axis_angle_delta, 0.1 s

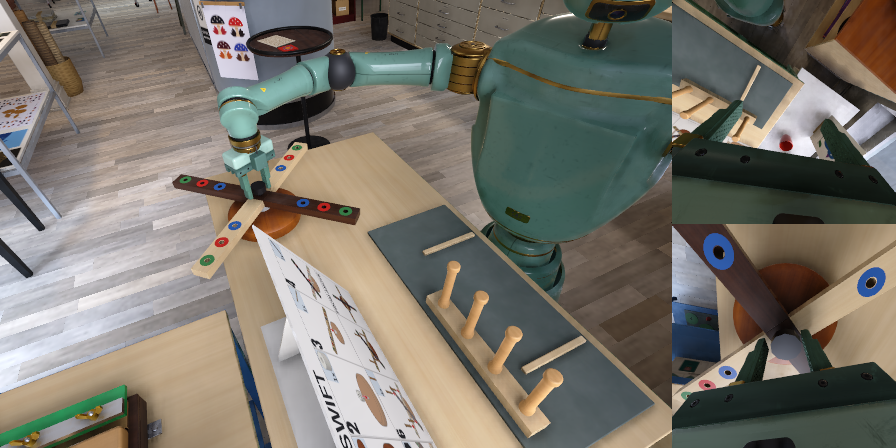R 597 -476 97, 0 -1 -100, -100 -8 0, 47. L 421 326 278, 0 0 -100, 0 100 0, 110. Base. Camera 918 186 625, -48 -55 -69, -72 69 -5

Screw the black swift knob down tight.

right position: 0.0 0.0 0.0; rotation: 0.00 0.00 1.00 27.0
left position: 0.0 0.0 0.0
base: 0.0 0.0 0.0
